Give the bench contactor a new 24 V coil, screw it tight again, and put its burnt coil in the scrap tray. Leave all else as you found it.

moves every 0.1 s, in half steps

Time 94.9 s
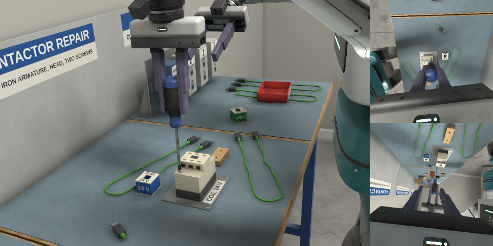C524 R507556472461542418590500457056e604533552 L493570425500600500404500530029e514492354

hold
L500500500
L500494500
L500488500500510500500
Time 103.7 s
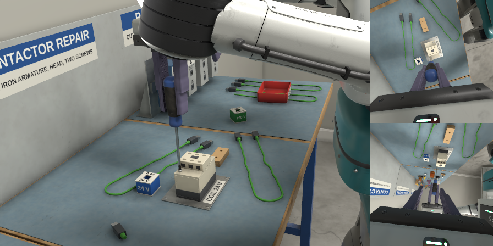C524 R507556472461542418590500457056e604533552 L493570425500600500588500452029e503513351

L500502500500386500500
L500502500500384500500
L500502500500384500500e510476497
L502502499500386500500
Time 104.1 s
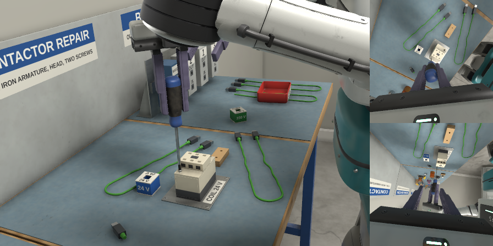C524 R507556472461542418590500457056e604533552 L493570425500600500593500536029e505509351

L501502502500386500500
L501502502500384500500
L501502502500384500500
L501502502500386500500
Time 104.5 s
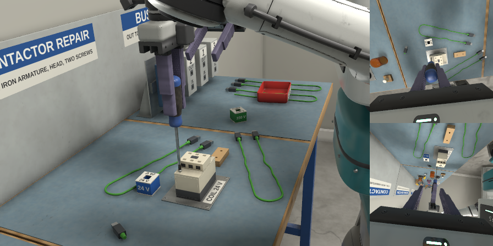C524 R507556472461542418590500457056e604533552 L493570425500600500532500595029e506505351

L501502502500386500500e514472504
L498502501500384500500
L498502501500384500500
L498502501500386500500
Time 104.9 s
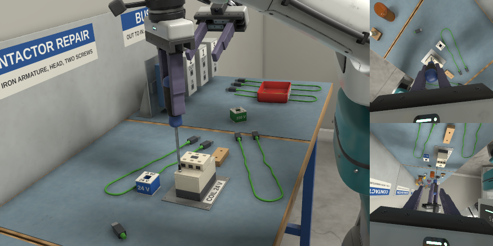C524 R507556472461542418590500457056e604533552 L493570425500600500449500586029e509499352

L500502500500386500500
L500500500500392500500
L501494502498434501500
L500488500498484501500
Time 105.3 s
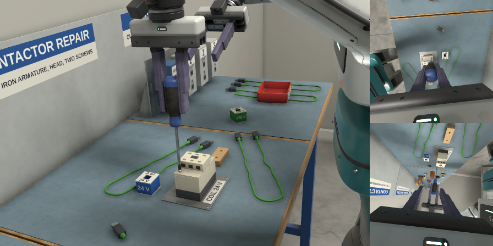C524 R507556472461542418590500457056e604533552 L493570425500600500405500531029e512495353

L500488500500544500500
L500494500500592500500
L500498500500612500500e486522494
L500500500500614500500
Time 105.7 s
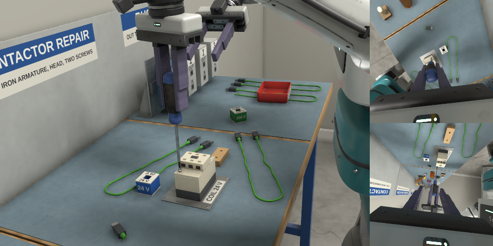C524 R507556472461542418590500457056e604533552 L493568425500600500436500577029e510498352

L500500500500614500500
L499500498500614500500
L499498498500616500500
L502500499500616500500e491520497
